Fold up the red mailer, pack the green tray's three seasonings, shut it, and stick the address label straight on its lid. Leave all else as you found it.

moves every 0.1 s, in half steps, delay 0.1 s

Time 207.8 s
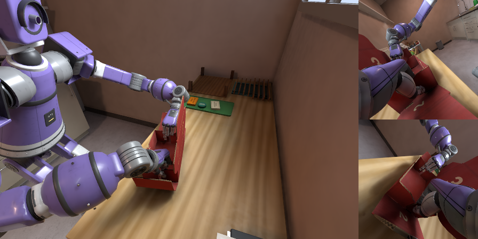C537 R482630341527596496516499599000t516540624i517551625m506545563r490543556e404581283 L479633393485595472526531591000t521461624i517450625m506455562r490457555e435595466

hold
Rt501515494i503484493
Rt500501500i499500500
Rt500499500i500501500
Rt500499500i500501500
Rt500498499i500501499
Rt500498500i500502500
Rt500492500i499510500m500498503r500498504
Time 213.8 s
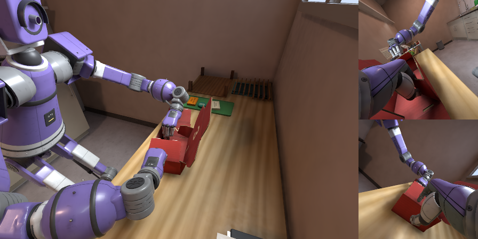C537 R475622345506587548511451587026t515517624i515573625m506544574r490540566e403589286 L479635393484594471525532591000t508463623i518456623m506454560r490457555e435596466

Ri500496499
L501526497
Ri500498500
R501508486496502502500
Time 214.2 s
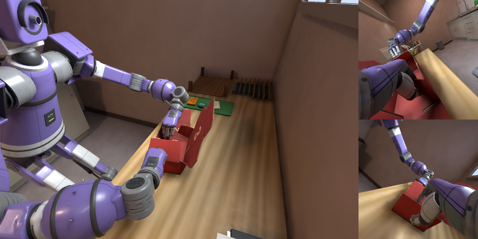C537 R475622345506587548511451587026t515517624i515572625m506544574r490540566e403589286 L479635393484594471525532591000t508463623i518456623m506454560r490457555e435596466

R498502462492506502500i500499500
R494488444485508501500t500501500
R495472437479510503500e479456461
R497450449470508503500t501503500i500499500
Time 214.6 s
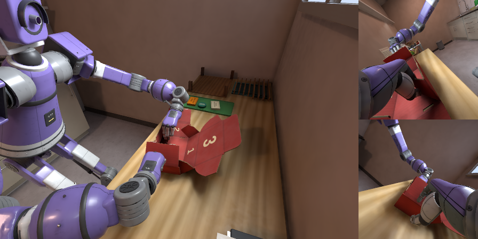C537 R474621338507590543514457589026t515517624i516572625m506544574r490540566e400586282 L479635393484594471525532591000t508463623i518456623m506454560r490457555e435596466

R502432470460504501500t500502500i499502501
R516428496457502496500i500501501
R535442522458504491500t500506499i500495499m500500499r500500499
R552464540466504487500t501512498i501488498m500500497r500500497
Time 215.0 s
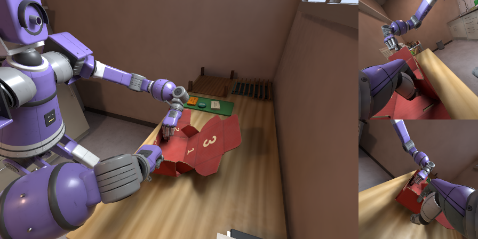C537 R475608330509598517518482597024t515519624i515573626m506544574r490540566e400574277 L479635393484594471525532591000t508463623i518456623m506454560r490457555e435596466

R562490551476502486500t501518496i502483496m500500497
R563516548485502485500t501510498i501491498m500500497r500500497
R561534540492500486500t499493502i499509502m500500502r500500503e536504537
R555540534496500489500i498513503m500500502
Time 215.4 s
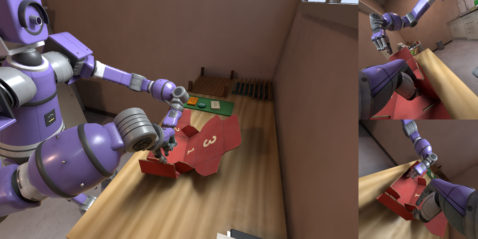C537 R487604339519598497519499598001t516535621i517558622m506544571r490541563e411569285 L479635393484594471525532591000t508463623i518456623m506454560r490457555e435596466

R544534526499500489500
R527526517m500500502r500500501
R515512506500500496500
hold
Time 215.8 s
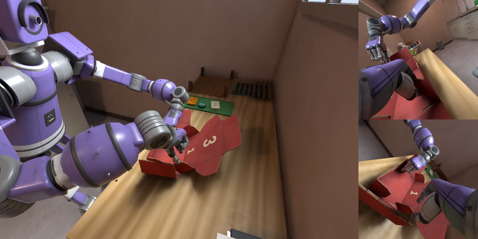C537 R496611345526596495519500598018t515524624i515570625m506543573r490540566e417571291 L479635393484594471525532591000t508463623i518456623m506454560r490457555e435596466

hold
hold
R498532508t500502500i500499500
R495558516t501508499i501494499m500500499r500500499
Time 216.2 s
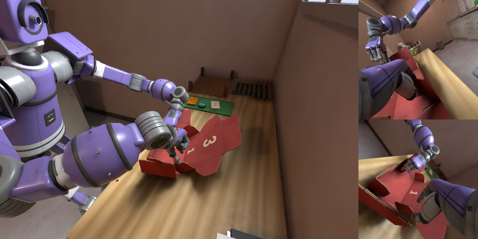C537 R496611346527596495519500598019t515523625i515571625m506543574r490540566e417571291 L479635393484594471525532591000t508463623i518456623m506454560r490457555e435596466

R498562513t500503500i500498500m499500500r500499500
R502548504t500503500i500496500r500499500
R502532499t500508498i500493498m500500499r500500499
Rt500501500i500499500m501500500r500501500
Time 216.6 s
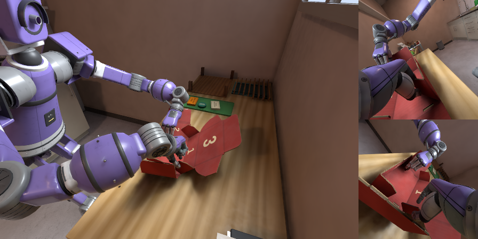C537 R495622348527596495519500598013t515528624i516568625m506543574r490540566e416577293 L479635393484594471525532591000t508463623i518456623m506454560r490457555e435596466

Rt500504499i500497499
Rt501509498i501491498m500500498r500501498
Rt500502501i500499501m499500501r500500501
Ri499501501r500499501
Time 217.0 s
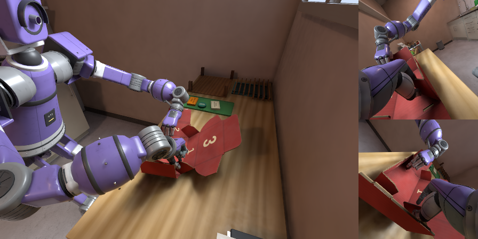C537 R495623348527596495519500598004t515534623i516562624m507543573r490541565e415578293 L479635393484594471525532591000t508463623i518456623m506454560r490457555e435596466

Rt499499502i499502502
Rt500503500i500497500
Rt500505500
Rt500506500i501495500
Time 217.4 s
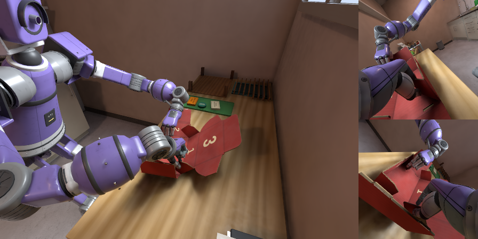C537 R495623348527596495519500598002t515535625i515561625m506543574r490540566e416578293 L479635393484594471525532591000t508463623i518456623m506454560r490457555e435596466

hold
Rt500505500i500496501
Ri500496500
Rt500503499
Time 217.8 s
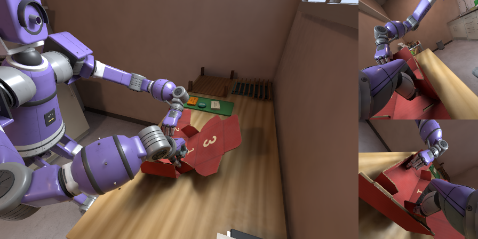C537 R495623348527596495519500598000t515540625i516557626m506543574r490540566e416578293 L479635393484594471525532591000t508463623i518456623m506454560r490457555e435596466

Rt501514494i502486494m500500498r500501498
Rt503525488i505476488m501500497r500500497
Rt504531484i506471484m501500497r500500497
Rm500500497r500500497
